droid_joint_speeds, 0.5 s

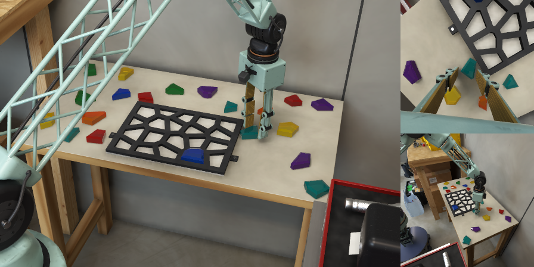R joints 25 53 86 0 42 16, 835 -377 886, -1 0 -100, 65 76 0, 59. Torso joints 161. Camera -609 -572 1935, 77 20 -60, 27 -96 2

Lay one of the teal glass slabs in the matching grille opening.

[0.01, 0.00, 0.01, 0.02, -0.01, -0.02, 0.82, 0.000]
